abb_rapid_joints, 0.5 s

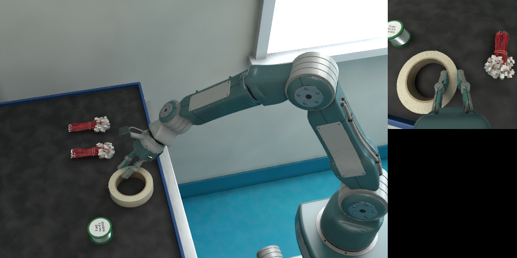R joints 31 26 105 74 33 77, 587 -217 24, 73 17 -66, 23 -97 0, 16. Camera 608 561 1014, -17 -65 -74, -97 24 2
MoveAbsJ [30.9,25.5,104.8,73.8,32.9,76.6], vmax, fine, tool0;
g_MoveTo 16.1;

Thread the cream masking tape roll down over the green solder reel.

MoveAbsJ [27.4,23.8,99.8,64.4,34.3,88.9], vmax, fine, tool0;
g_MoveTo 1.4;
